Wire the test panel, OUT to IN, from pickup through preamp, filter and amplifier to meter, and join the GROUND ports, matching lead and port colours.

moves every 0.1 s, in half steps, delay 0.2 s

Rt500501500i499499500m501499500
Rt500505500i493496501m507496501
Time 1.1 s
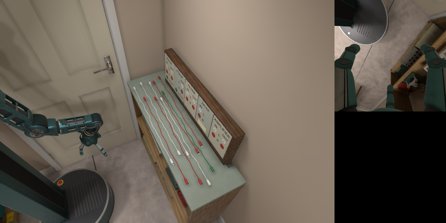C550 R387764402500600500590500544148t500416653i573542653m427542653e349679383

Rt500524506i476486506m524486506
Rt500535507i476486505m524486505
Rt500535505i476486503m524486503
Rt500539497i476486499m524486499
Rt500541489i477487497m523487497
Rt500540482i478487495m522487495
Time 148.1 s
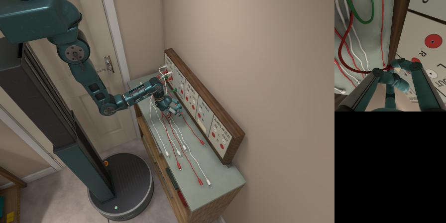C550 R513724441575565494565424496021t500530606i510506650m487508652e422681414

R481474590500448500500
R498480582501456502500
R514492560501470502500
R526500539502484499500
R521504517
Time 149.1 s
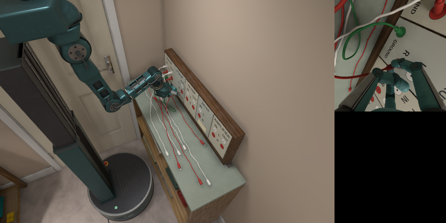C550 R511718468569566531560424527021t500530606i510506650m487508652e428680419

hold
hold
R501500502501500497500
R502500505502502495500
R505500506
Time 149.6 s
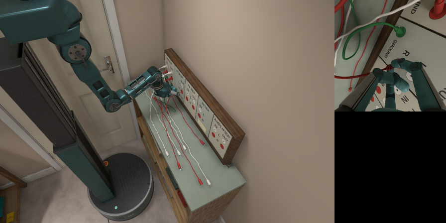C550 R511718468569565531560424527021t500529606i510506650m487508652e428680419

R510500507
R511500504502500499500
R510500502
R507500501
R508500503
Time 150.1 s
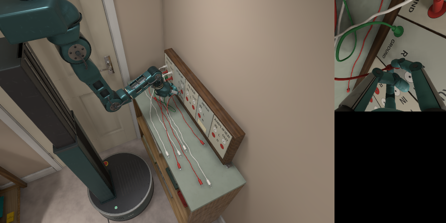C550 R513719469571563531558423526021t500530606i510506650m486508652e429680420

hold
hold
hold
R508498503
R509498505
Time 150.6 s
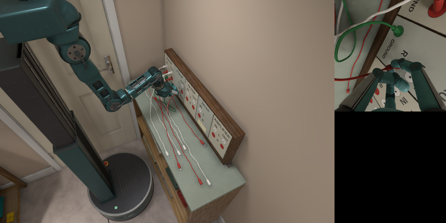C550 R513719469571563531558423526021t500529606i509505649m486508652e429680420

R511498506
R514498507
hold
R514500507
hold
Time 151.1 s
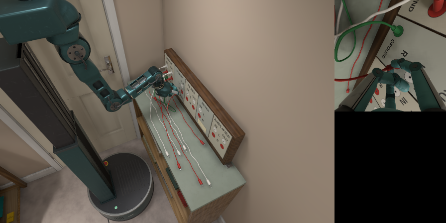C550 R513718470571564531558423526021t500530606i509505649m486508652e429680420

hold
R514498507
hold
hold
R506498504
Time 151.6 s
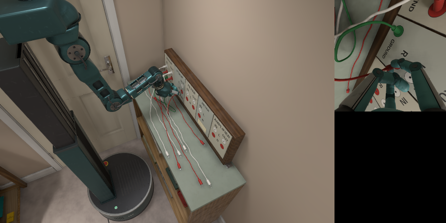C550 R513719470571564531558423526021t500529606i509505649m486508652e430680420

R497498499
R492500497
R489502494
R489500496
hold
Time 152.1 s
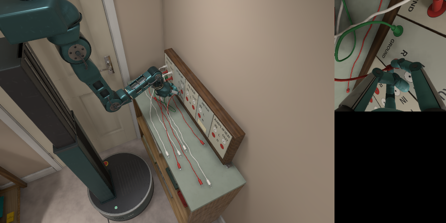C550 R513718469571563531558422525021t500530606i509505649m486508652e428680420

R497500499
hold
hold
hold
hold
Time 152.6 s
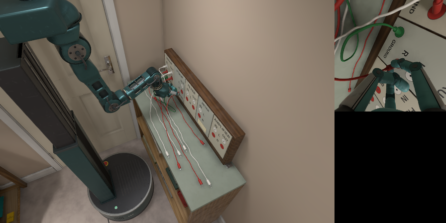C550 R511718469571563531558422525021t500529606i509505649m486508652e427681419

hold
hold
hold
hold
hold
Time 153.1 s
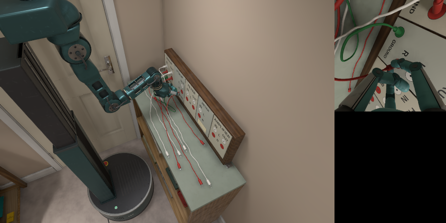C550 R511719469571563531558422525021t500530606i509505649m486508652e427681419

R502496499500506500500
R504494498500510500500
R507494501500508500500
R509498505
R510500507
R509500505
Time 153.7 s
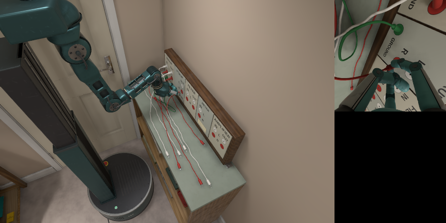C550 R513718469572563528559422522021t500530606i509505649m486508652e428680420

R507500501
R508498503
hold
hold
hold
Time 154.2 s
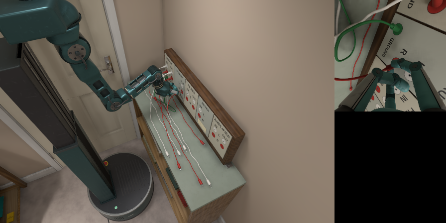C550 R513718469572563528559423523021t500530606i509505649m486508652e429680421

R504500500
R499500498
R494500496
R489500494
hold
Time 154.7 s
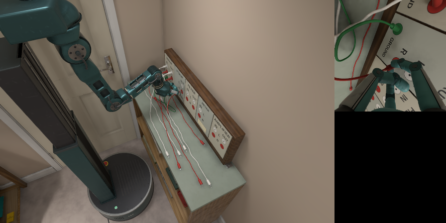C550 R513718469572563528559422522021t500530606i509505649m486508652e428680420

hold
hold
R500500500
hold
hold
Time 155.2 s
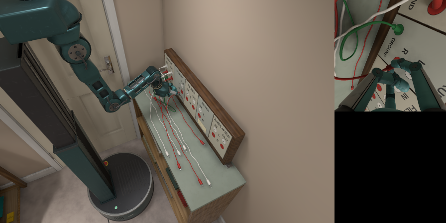C550 R512718468572563528559422523021t500530606i509505649m486508652e427680419

R498500505
R498498510
R502498510
R507500506
R511500504
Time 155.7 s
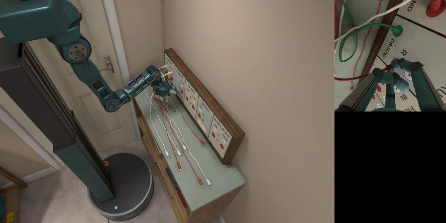C550 R512717470572563528559422523021t500530606i509505649m486508652e428680420

R510500502
R507500501
R508500503
hold
hold
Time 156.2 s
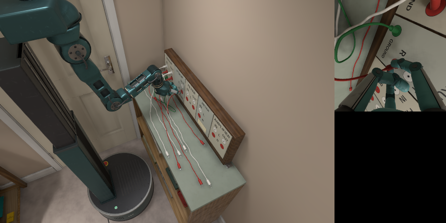C550 R513718470572563528559423523021t500530606i509505649m486508652e429680421

R504500500
R499498498
R494500496
R489500494
R489500496
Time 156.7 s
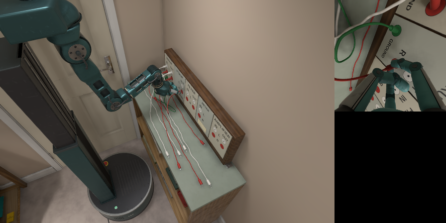C550 R513717470572563528559422523021t500530606i509505649m486508653e429680421

hold
hold
hold
hold
hold
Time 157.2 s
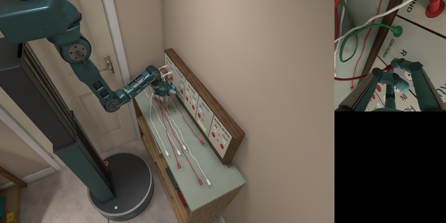C550 R511718469572563528559423523021t500530606i509505649m486508653e427680420

R503506497500502500500
R504510494
R507508497
R509502500
R511500504
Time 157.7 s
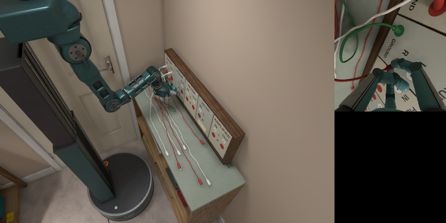C550 R512719469573563527559423522021t500530606i509505649m486508653e427680420

R509500505
R506500504
R505500502
hold
hold
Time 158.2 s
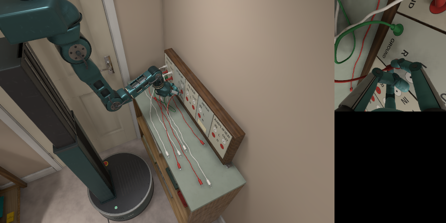C550 R514719470572563527559423522021t500530606i509505649m486508653e429680421

hold
hold
R508498503
R512498508
R515498509
R517498508
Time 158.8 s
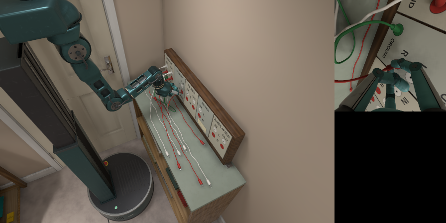C550 R514719470572563527559423522021t500530606i509505649m486508653e430680421

hold
hold
R505500502
R503500501
R503500501
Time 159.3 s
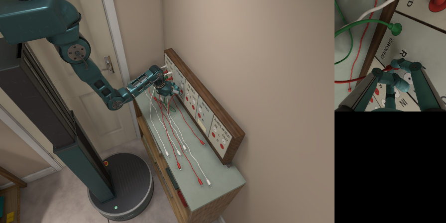C550 R515719471572564527560423522021t500530606i509505649m486508652e431680422

hold
hold
Rt500500499i509505499m497502500
Rm496502500
Rt500500501i510505498m495503500
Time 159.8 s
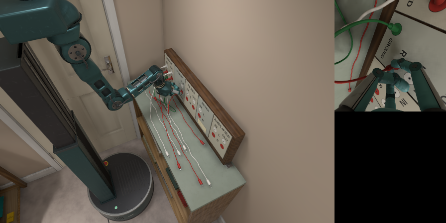C550 R515719471572563527559423522021t500530606i509505649m486508652e431680422

Ri510506499
Ri503502502m500500501
Ri499499504m501499500
Ri496497503m502499500
Ri497498502
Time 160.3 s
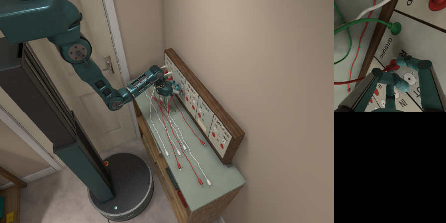C550 R516719471573563527559422522033t500530606i520512650m482511653e431680422

hold
Ri499500501
hold
hold
R488500492500496500500
R478500486498492501500
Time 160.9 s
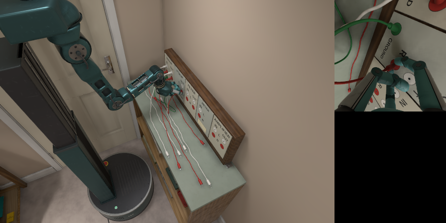C550 R516719471572563527559423522029t500530606i517510652m483510653e431680422

R473502484499490503500
R476500487501492502500
R485500491501494502500
R494500496
hold
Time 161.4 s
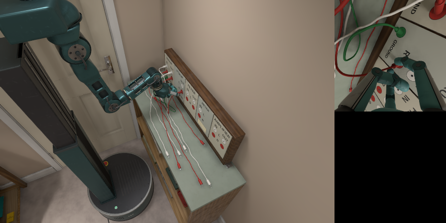C550 R510719468570564532559423526029t500530606i517510652m483510653e426681418

hold
hold
hold
Ri488493498m513493497
hold
Ri489494498
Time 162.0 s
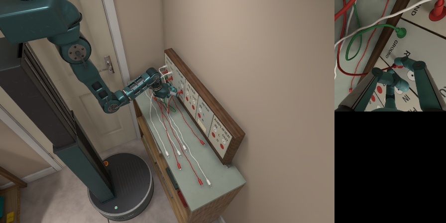C550 R510719467569564532559424527026t500530606i515509652m485508652e426681418

Ri492496498m511494497
Ri488493495m514492494
Ri484491492m515491493
Ri482490489m518490489
Ri480489486m520489486
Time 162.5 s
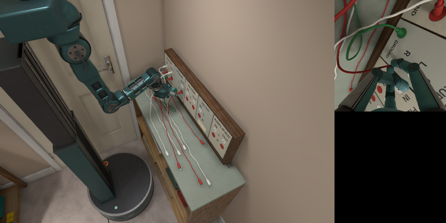C550 R510719467569564532559424527016t500530606i509505653m492505653e426681418

Rt500500499
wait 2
R508500503
R513500505
R519498509
R523498512
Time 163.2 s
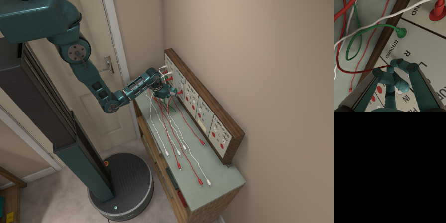C550 R510719467569565532559424527015t500530605i508505653m492504653e427681418

R528496514t500500501i494497496m505497496
R531498515i491495494m508495494
R527498512i487493491m511494492
R525498511t500500499i484491490m515492490
R517500508i483490490m518490489
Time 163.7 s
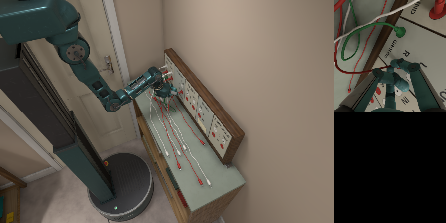C550 R512719468569565532560424527015t500530606i508505651m492505651e429680420

R511500504i484491492m517490491
R505502502
R503502501
R503502501
hold
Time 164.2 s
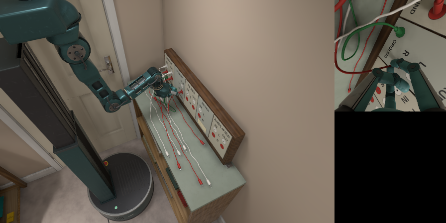C550 R511719468569565532559424527015t500530605i508505652m492505652e428680419

hold
Rt500500501i508505500m492505500
Ri510506499m490506499
Rt500500499
hold
Ri499500501m500500501
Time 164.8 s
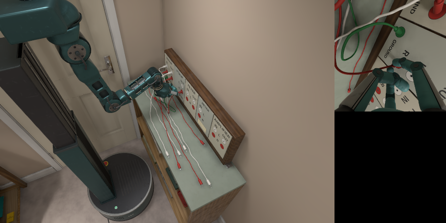C550 R512719468569564532559423526025t500530606i515508651m486508651e428680419

Ri497498501m503498501
Rt500500501
Rt500500502
hold
hold
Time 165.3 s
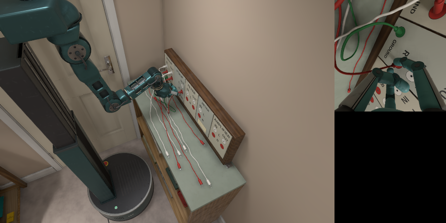C550 R512719468569564532559423526026t500530605i515509652m485509652e428680419

R489484494
R478468486500502500500
R476462462499516498500
R482470440500530500500
R495490421500544500500
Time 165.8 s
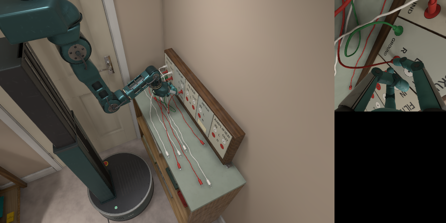C550 R509715466570564531559423526025t500530607i514508652m486508652e426681418

R508512411500554500500
R516528409500560500500
R520534412500560500500
R523536415498558501500
R523536415498558501500
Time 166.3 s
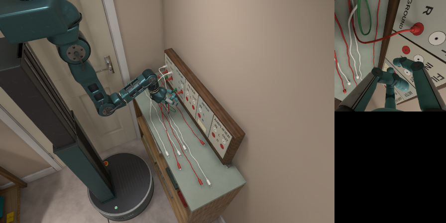C550 R510717442576564495564424495025t500530607i514508652m486508652e421682414

R522538413500558500500
R521538411500558500500
R521538411500558500500
R522536413500558500500
R521538411500558500500
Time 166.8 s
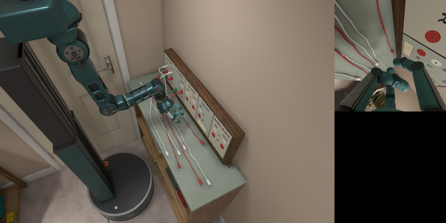C550 R515725421565565461555424467025t500530607i514508652m486508652e425681415

R521538411500558500500
R520542418500552500500
R518546433500544500500
R511546456500528500500
R504540479500514500500
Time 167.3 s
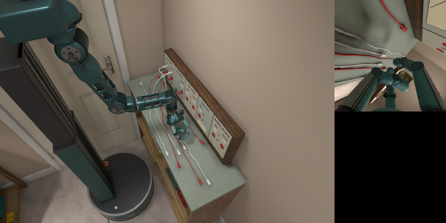C550 R520736398539565434533424444025t500530607i514508652m486508652e437679415

R499524494
R500508500
R501500502500500500500
hold
R500500500
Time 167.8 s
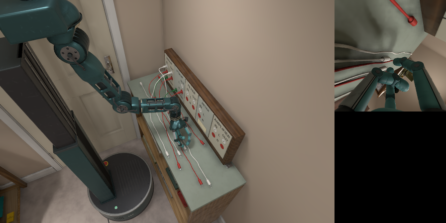C550 R521743393532564430527424441025t500530607i514508652m486508652e444677415

hold
R500502500
R502516499500504500500
R504530498502510499500
R502536499
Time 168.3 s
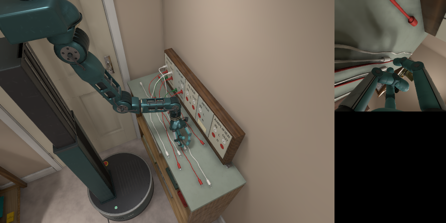C550 R521743393531564430527424441025t500530607i514508652m486508652e444677415

R503532501500506500500
R500526500501502502500
R500518500
Ri500500502m502499501
R498518501m503498501
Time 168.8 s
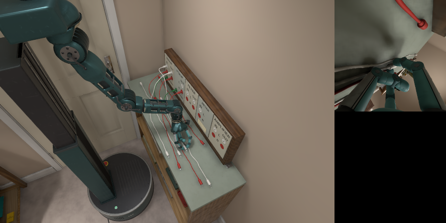C550 R522749393528564429523423440025t500530606i514508652m485509652e449675415

Ri500500503m504498501
Rm505497500
Rm506497499
Ri488493495m515492494
Ri481489488m520488488
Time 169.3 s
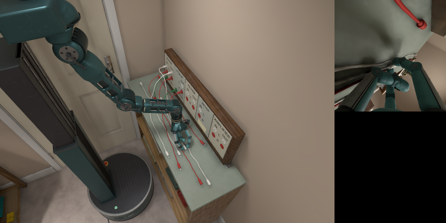C550 R521749393528564428522423440024t500530606i513508654m486508654e449674416

hold
hold
hold
hold
hold
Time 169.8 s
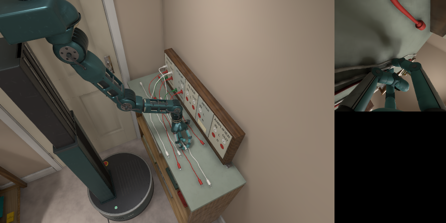C550 R522749393529564428522423440021t500530607i511506652m487507653e450674416

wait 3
R493516499
R493512499
R496506500
R494500501
R494492501
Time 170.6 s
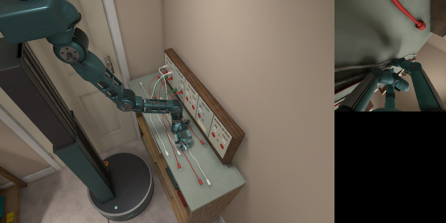C550 R522749393528564429523423440021t500530607i511506652m487507653e449675415

R496482500
R499484498t500500499
hold
R500500500
hold
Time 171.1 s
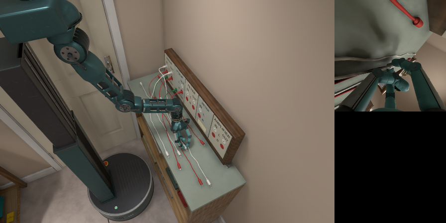C550 R521747393527565429524424439021t500530606i511506652m488507653e447675415

hold
hold
R496480506499498498500
R494460516499492498500
R487446539501478497500
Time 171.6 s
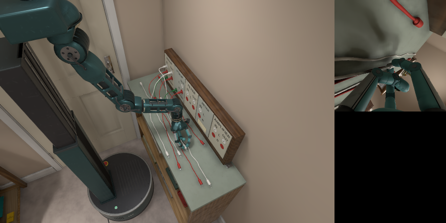C550 R521746393527565429524424439021t500530606i511506652m488507653e447675415

R481444561503464497500
R475448577503452497500
R476454583503446497500
R477456585503442497500
R477458585505440496500
